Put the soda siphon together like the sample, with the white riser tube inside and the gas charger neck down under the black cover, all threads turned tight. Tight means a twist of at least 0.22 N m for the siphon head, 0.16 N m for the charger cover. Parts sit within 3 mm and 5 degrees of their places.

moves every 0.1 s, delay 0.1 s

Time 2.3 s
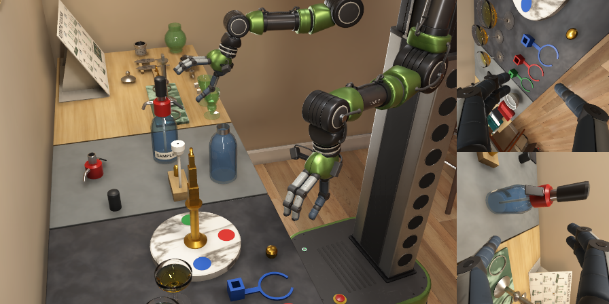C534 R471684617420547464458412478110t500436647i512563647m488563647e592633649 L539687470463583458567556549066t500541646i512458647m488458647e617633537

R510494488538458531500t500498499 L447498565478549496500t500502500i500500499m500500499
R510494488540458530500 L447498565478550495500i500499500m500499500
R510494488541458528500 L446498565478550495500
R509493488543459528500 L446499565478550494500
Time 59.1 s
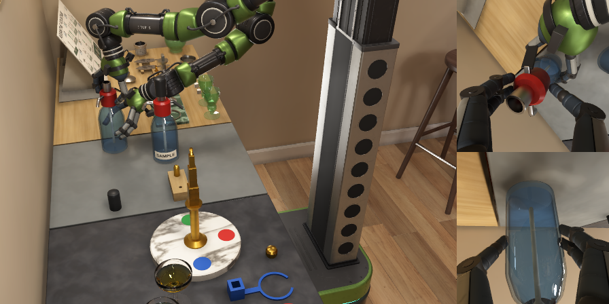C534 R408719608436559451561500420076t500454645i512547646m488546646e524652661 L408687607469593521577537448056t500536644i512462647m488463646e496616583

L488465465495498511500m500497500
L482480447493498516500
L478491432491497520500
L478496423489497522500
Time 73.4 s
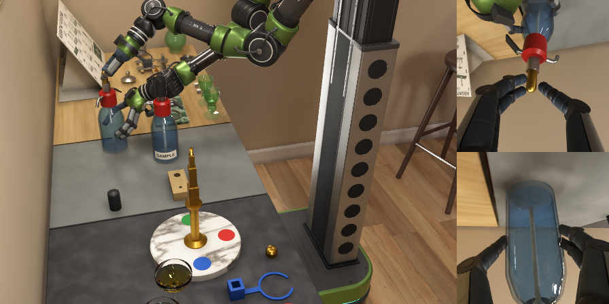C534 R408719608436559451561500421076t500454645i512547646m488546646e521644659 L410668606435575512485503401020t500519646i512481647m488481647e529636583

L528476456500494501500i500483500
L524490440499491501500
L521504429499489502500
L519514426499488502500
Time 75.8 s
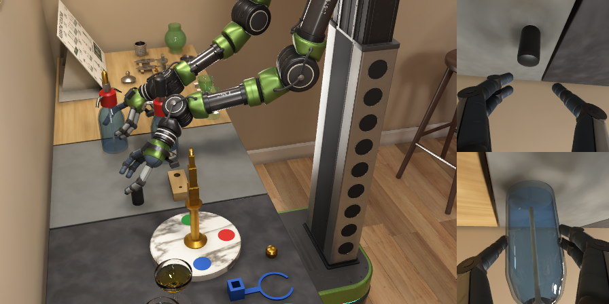C534 R408719608436559451561500421076t500454645i512547646m488546646e521644659 L432715533431571484523500403063t500541646i512460647m488460646e547645563

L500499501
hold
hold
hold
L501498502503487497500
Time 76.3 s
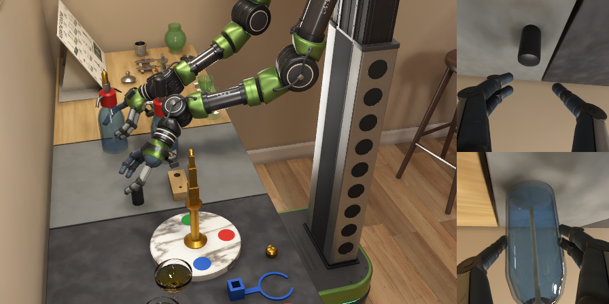C534 R408719608436559451561500421076t500454645i512547646m488546646e521644659 L431715533431571484523500403063t500541646i512460647m488460646e547645564

L502497503506474493500
L502496505511459490500
L503497506515451489500
L503496507518446490500
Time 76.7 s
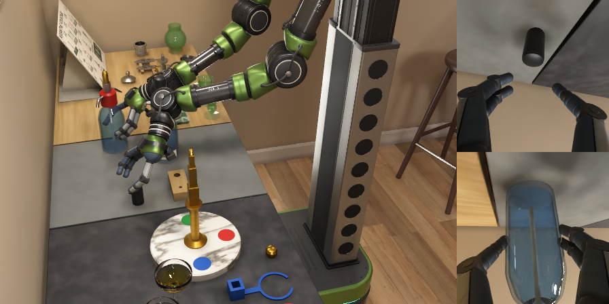C534 R408719608436559451561500421076t500454645i512547646m488546646e521644659 L432715533442577472549504413063t500541646i512460647m488460646e540643564

L504495506520444491500
L505495505521443494500
L505494504522442497500
L506495504522442501500
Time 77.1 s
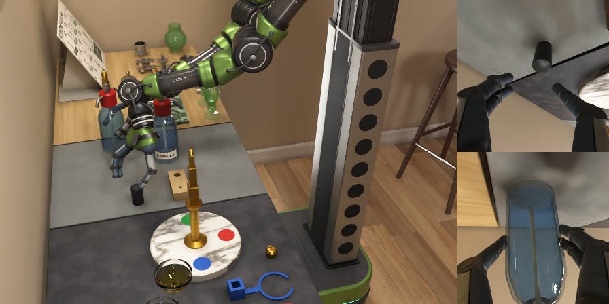C534 R408719608436559451561500421076t500454645i512547646m488546646e521644659 L433715535469587462590513457063t500541646i512460647m488460646e517632565

L506494503522442505500
L507495503520443509500
L507495503518443512500
L507496503516444515500
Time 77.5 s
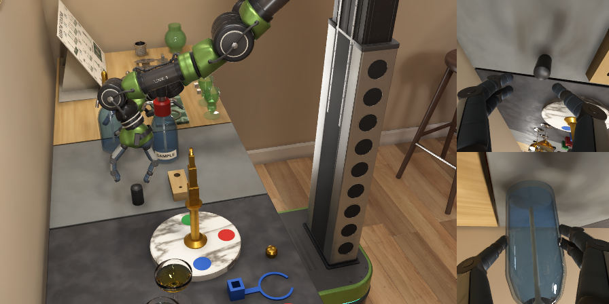C534 R408719608436559451561500421076t500454645i512547646m488546646e521644659 L434714536485594469595522522063t500541646i512460647m488460646e504621559

L507497503513446516500
L507497503510453515500
L505497503507463513500
L504498502504477509500
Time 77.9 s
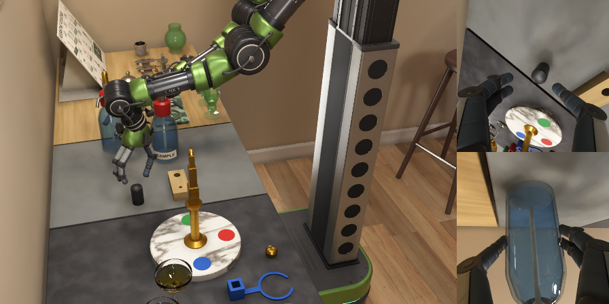C534 R408719608436559451561500421076t500454645i512547646m488546646e521644659 L436713537486596474564529572063t500541646i512460647m488460646e513628554

hold
L502499501
hold
hold
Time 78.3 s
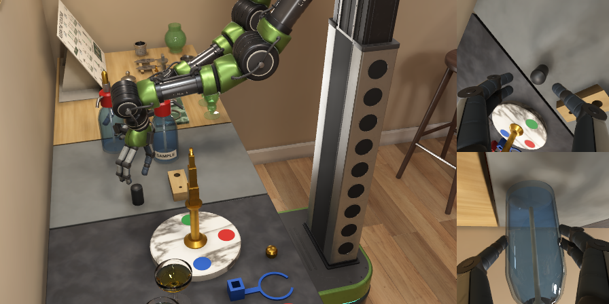C534 R408719608436559451561500421076t500454645i512547646m488546646e521644659 L436713538484595475551530581063t500541646i512460647m488460646e519632554

hold
L502510500500499500500t500495500i500505500m500505500
L502522500
L502533500t500495500i500505500m500505500
L501536500t500498500i500501500m500501500
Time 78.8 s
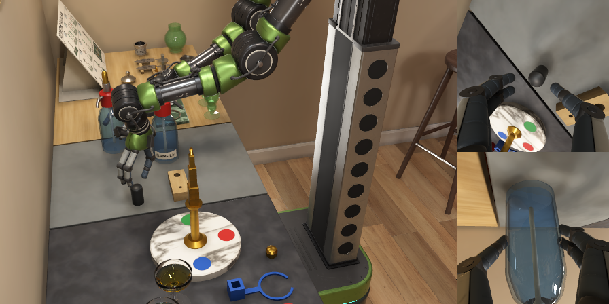C534 R408719608436559451561500421076t500454645i512547646m488546646e521644659 L436717538484595474550530581055t500537646i512464647m488464646e518632554

L501535500t500494499i500504499m500504500
L501529500t500498500i500502500m500501500
L502519500t500494499i500505500m500504500
Lt500502500i500500501m500501500
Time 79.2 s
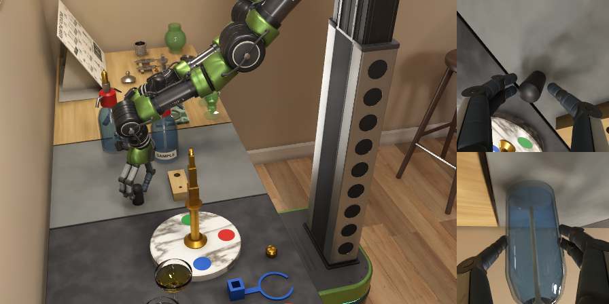C534 R408719608436559451561500421076t500454645i512547646m488546646e521644659 L436728537484595474550530581049t500533645i512467646m488466646e510625552

Lt500502500i500499500
Lm500499500
hold
hold
hold
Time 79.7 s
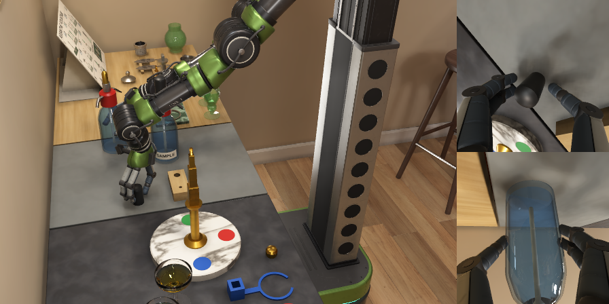C534 R408719608436559451561500421076t500454645i512547646m488546646e521644659 L436730537484595474550530581050t500534645i512467647m488467646e507622552

hold
L503497501
hold
hold
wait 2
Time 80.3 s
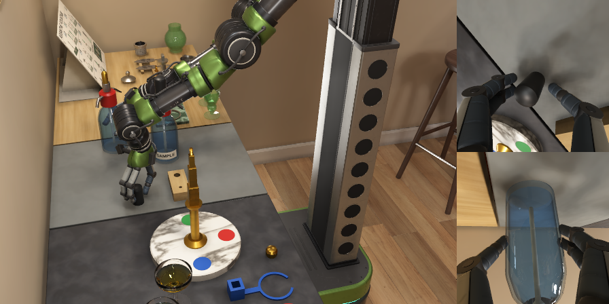C534 R408719608436559451561500421076t500454645i512547646m488546646e521644659 L436730537484595474550530581050t500534645i512467647m488467646e507623552

Lt500496500i500504500m500504500
Lt500488500i500512500m500512500
Li500512500
Lt500489500i500512500m500512500
Lt500496499i500504499m500503499
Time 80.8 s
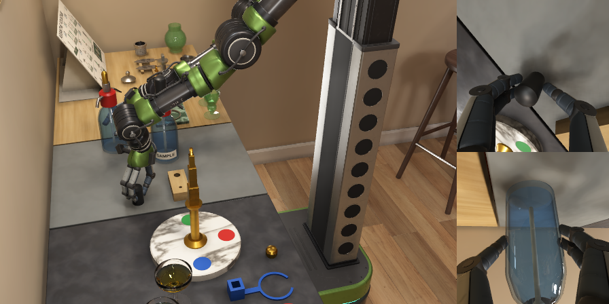C534 R408719608436559451561500421076t500454645i512547646m488546646e521644659 L436730537484595474550530581029t500523646i512477647m488477647e507623552

Lt500490496i500508497m500508497
Lt500483492i500512495m500512495
Lt500482493i500513496m500513496
L502497501t500482494i500514496m500514496
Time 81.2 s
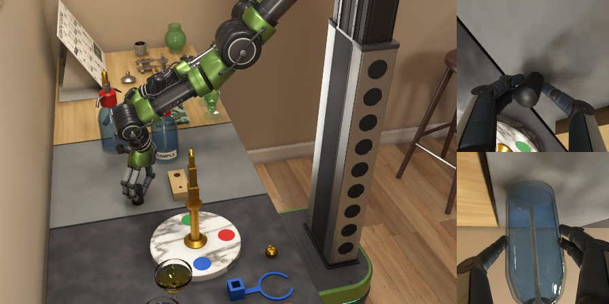C534 R408719608436559451561500421076t500454645i512547646m488546646e521644659 L436730537484595474550530581025t500521644i512479646m488479646e507623552

L502492501t500483494
L502484502500499500500
L498470507500495500500
L491456515500489500500
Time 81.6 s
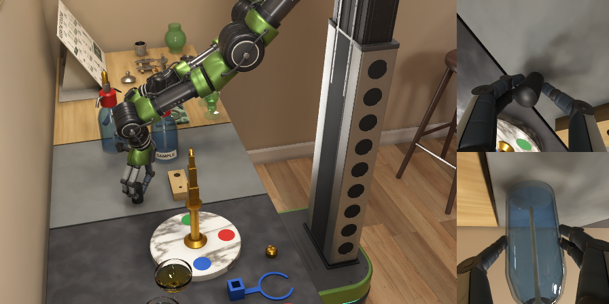C534 R408719608436559451561500421076t500454645i512547646m488546646e521644659 L436727538484595474549530582025t500521644i512479646m488479646e510625552

L483445527500481500500
L475440537499474500500
L470438543500469500500
L468437546500466500500
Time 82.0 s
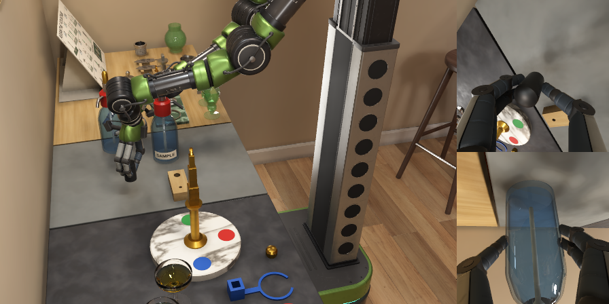C534 R408719608436559451561500421076t500454645i512547646m488546646e521644659 L431711546490595471532530590025t500521644i512479646m488479646e514629556

L468437547500466500500
L468437547500465500500
L468437547500466501500
L468437547500465501500
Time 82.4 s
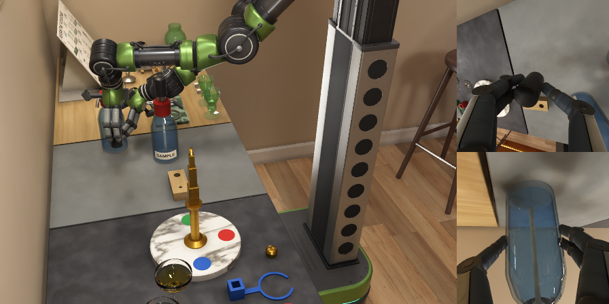C534 R408719608436559451561500421076t500454645i512547646m488546646e521644659 L420692560501595469497531595025t500521644i512479646m488479646e508624562

L470439550500464501500
L472441554501463500500
L477446559501460500500
L482451564501458501500
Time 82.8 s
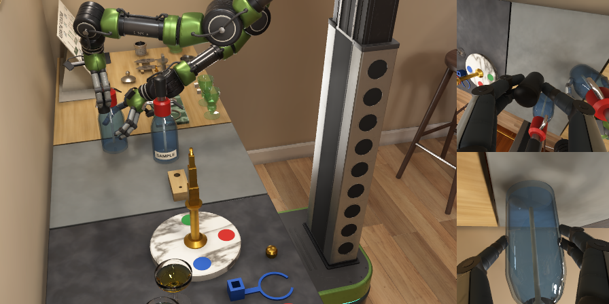C534 R408719608436559451561500421076t500454645i512547646m488546646e521644659 L410673576512595472461531587025t500521644i512479646m488479646e499615569

L489459570500457501500
L495467572500457501500
L499476564500463501500
L502484551500471501500
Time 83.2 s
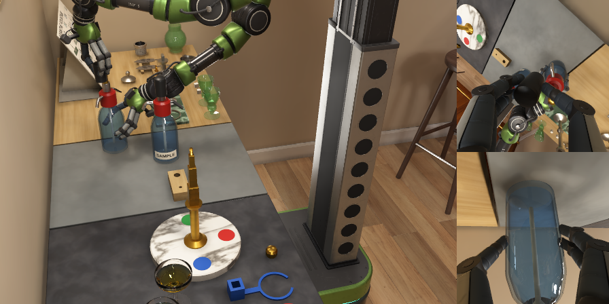C534 R408719608436559451561500421076t500454645i512547646m488546646e521644659 L407661598523595480426531560025t500521644i512479646m488479646e493606579

L503491532500482501500
L504496516500490500500
hold
hold
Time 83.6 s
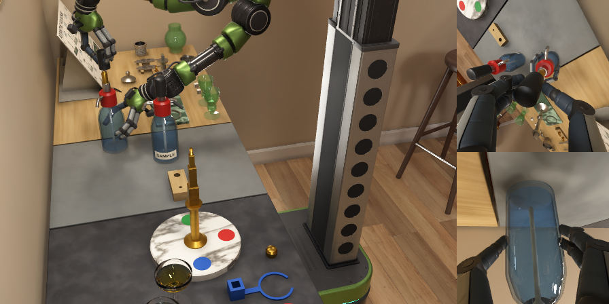C534 R408719608436559451561500421076t500454645i512547646m488546646e521644659 L407658608526595485415530543025t500521644i512479646m488479646e491602586

hold
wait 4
L502499498
hold
hold
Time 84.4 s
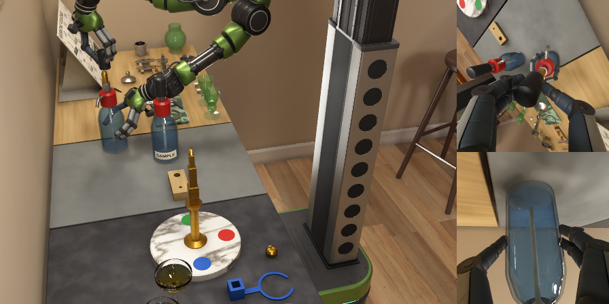C534 R408719608436559451561500421076t500454645i512547646m488546646e521644659 L407658608527595486415530543025t500521644i512479646m488479646e491601586

hold
hold
L501505498502498502500
L500512498503497503500
L500520497503496503500
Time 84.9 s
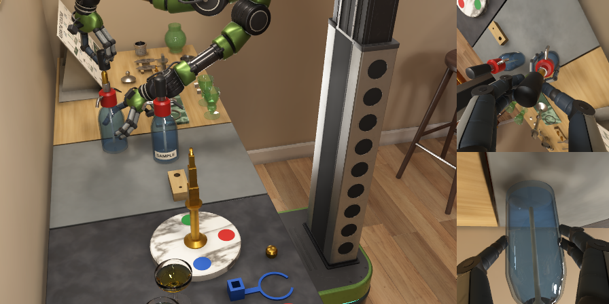C534 R408719608436559451561500421076t500454645i512547646m488546646e521644659 L407659608526596487414529542025t500521644i512479646m488479646e491602586

L500524498
L501526499
L502525499500500501500
L502520500
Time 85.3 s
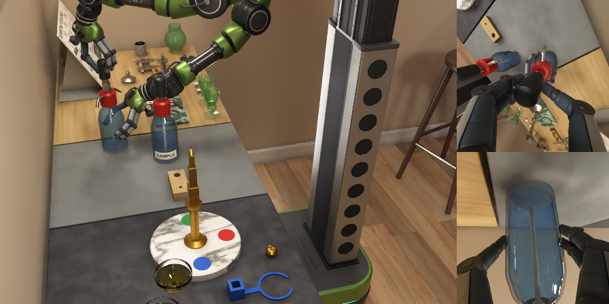C534 R408719608436559451561500421076t500454645i512547646m488546646e521644659 L406667608525596489413527540025t500521644i512479646m488479646e492603585

L503516500500503501500
L503509500500514501500
L503504501500529500500
L504501501500547500500
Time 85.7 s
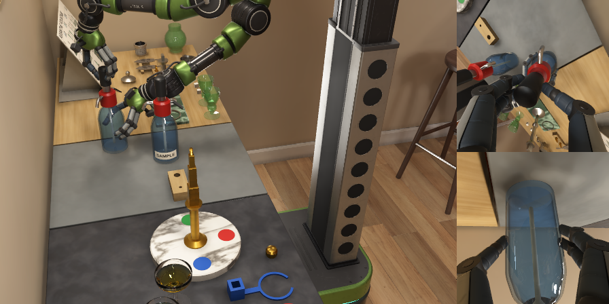C534 R408719608436559451561500421076t500454645i512547646m488546646e521644659 L406671608523596487415526546025t500521644i512479646m488479646e492603585

L505501501499562499500
L505501501499571499500
L506501501499576499500
L507501500499577500500
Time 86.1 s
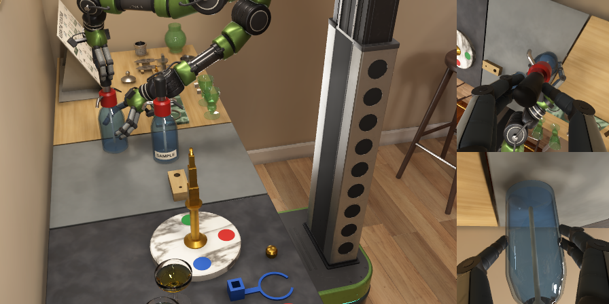C534 R408719608436559451561500420076t500454645i512547646m488546646e521644659 L407672608512596474460528587025t500521644i512479646m488479646e491601585

L507501499499578500500
L507501498499578500500t500484495i500515495
L507501498498578500500
L507501497499578500500
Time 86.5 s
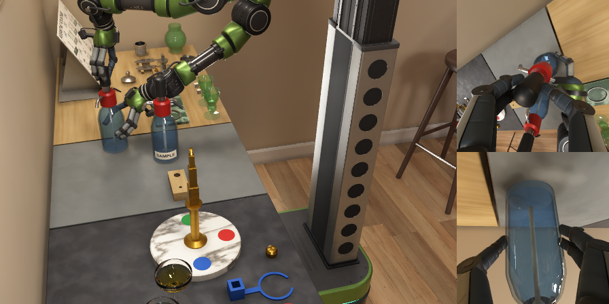C534 R408719608436559451561500420076t500454645i512547646m488546646e521644659 L407672608487595473537530588025t500521644i512478646m488478646e491601586

L507501496499578499500
L506501495499577499500
L505501494499577499500
L503501494499577499500
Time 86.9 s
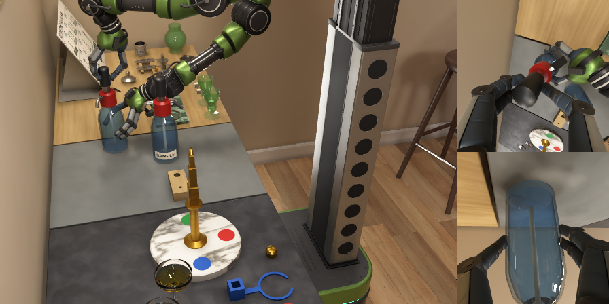C534 R408719608436559451561500420076t500454645i512547646m488546646e521644659 L408672608470595491590531531025t500521644i512478646m488478646e492602586

L502501494499577499500
L502501495499578499500
L501501495499578500500
L500501496499578500500
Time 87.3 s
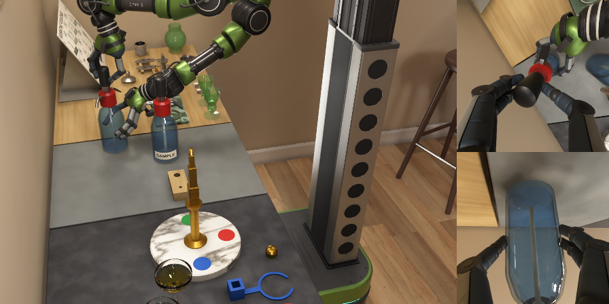C534 R408719608436559451561500420076t500454645i512547646m488546646e521644659 L408672607475595518578531445025t500521644i512478646m488478646e491601585

L499501496499578500500
L499501497499578500500
L499501497499578500500
L498501498499577501500
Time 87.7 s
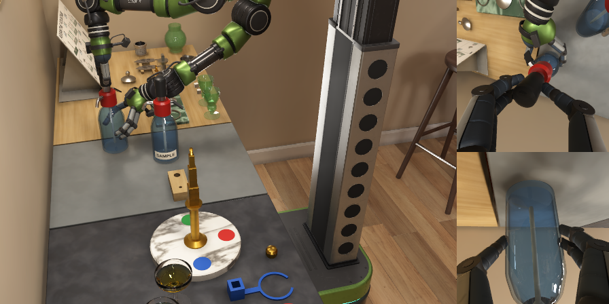C534 R408719608436559451561500420076t500454645i512547646m488546646e521644659 L407672607494595530521531407025t500521644i512478646m488478646e490600585

L498501499499577501500
L498501501499577501500
L499501502499578501500
L499501502500578501500
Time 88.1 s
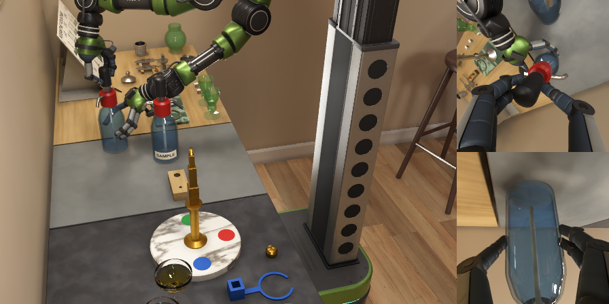C534 R408719608436559451561500420076t500454645i512547646m488546646e521644659 L407672607518595525446530422025t500521644i512478646m488478646e489598585

L500501502500576501500
L501501502500568501500
L502501502500557501500
L502501501500538501500
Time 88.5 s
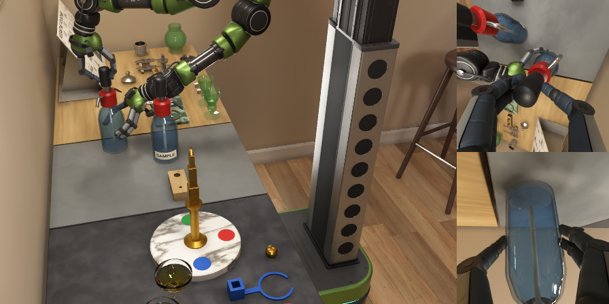C534 R408719608436559451561500420076t500454645i512547646m488546646e521644659 L406672607530595504406530483025t500521644i512478646m488478646e489597586

hold
Lt500485495m500515494
hold
hold
